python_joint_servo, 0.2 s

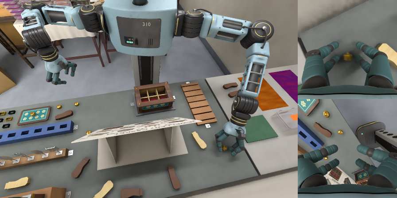R joints 86 98 -76 138 97 -96 -123, 311 -338 181, 0 0 -100, -95 30 0, 35, tips 19 -25 110, 19 26 110, -19 26 110, -19 -26 110. L joints 99 86 -128 99 -96 23 -87, 514 447 31, 62 -13 -78, -21 -98 0, 37, tips 19 27 131, 19 -27 131, -19 -27 131, -19 27 131. Torso joints 671. Base. Camera 731 120 691, -56 -7 -82, -12 99 -1
right.servo_j([1.498, 1.712, -1.335, 2.403, 1.695, -1.668, -2.140])
right.gripper.move(0.035)
right.move_thumb(0.019, -0.025, 0.110)
right.move_index(0.019, 0.026, 0.110)
right.move_middle(-0.019, 0.026, 0.110)
right.move_ring(-0.019, -0.026, 0.110)
left.servo_j([1.730, 1.509, -2.228, 1.725, -1.683, 0.394, -1.521])
left.gripper.move(0.037)
left.move_thumb(0.019, 0.027, 0.131)
left.move_index(0.019, -0.027, 0.131)
left.move_middle(-0.019, -0.027, 0.131)
left.move_ring(-0.019, 0.027, 0.131)
torso.move(0.671)
base.move(0.000, 0.000, 0.000)

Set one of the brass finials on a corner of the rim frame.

right.move_index(0.019, 0.026, 0.109)
left.servo_j([1.755, 1.300, -2.180, 1.550, -1.515, 0.788, -1.557])
left.gripper.move(0.038)
left.move_index(0.019, -0.026, 0.131)
